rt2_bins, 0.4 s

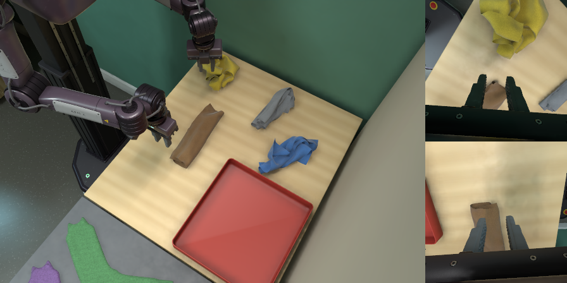R 385 -99 932, 9 0 -100, -100 0 -9, 30. L 350 207 948, 3 9 -100, 85 52 7, 29. Base. Camera 799 -510 1957, -24 42 -88, 85 53 2

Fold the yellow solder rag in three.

0 128 128 128 128 128 128 186 115 146 131 135 124 185 176 128 128 128
